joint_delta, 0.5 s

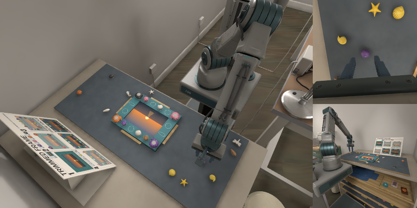R joints -49 28 -32 112 20 45 -2, 484 186 74, 1 0 -100, 14 -99 0, 45. Torso joints 495. Base. Camera 817 228 864, -45 -37 -82, -59 81 -4

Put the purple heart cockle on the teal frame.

R523533526516527452477500 B500500500
